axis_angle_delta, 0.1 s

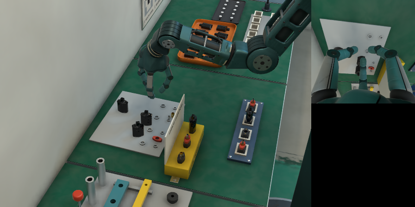R 358 375 88, 0 -1 -100, -93 -36 1, 31, tips 0 -24 152, 20 12 153, -20 12 153. Base. Camera -737 895 979, 71 -34 -62, -43 -90 0

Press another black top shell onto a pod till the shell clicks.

position: 2.2 4.6 -0.2; rotation: 0.08 0.01 1.00 9.0; gripper: 3.1; thumb: 0.0 0.0 0.0; index: 0.0 0.0 0.0; middle: 0.0 0.0 0.0
base: 0.0 0.0 0.0
